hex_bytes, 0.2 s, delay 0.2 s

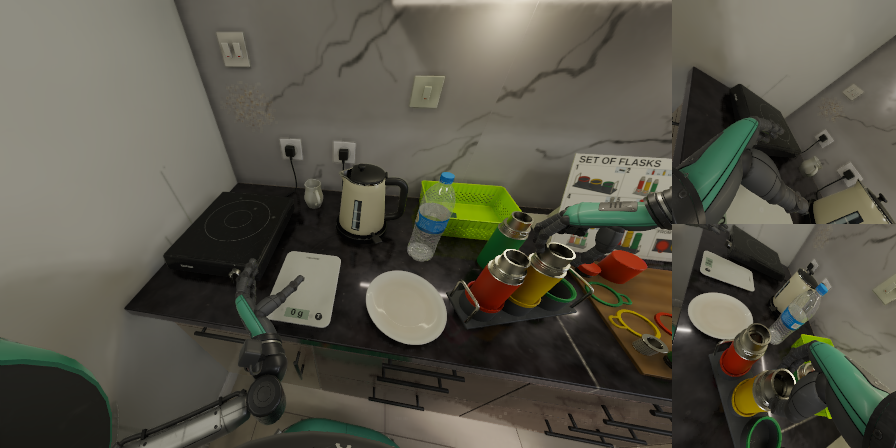R 450 351 298, 0 100 0, -71 0 71, 40, tips 16 19 125, 24 73 126, 6 74 126, -10 43 56, -22 42 51. L -136 403 291, 34 0 94, 94 0 -34, 96, tips 15 12 123, 22 -105 124, 4 -106 125, -13 -107 121, -28 -105 102. Base. Head 10 40. Camera 553, 0 67 74, 100 1 0

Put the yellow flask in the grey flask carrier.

800800800800800800BE98008407F0800800800800800800800800800800800800800800800800800800000800800800800800800800800800800800800800800800800800800800800
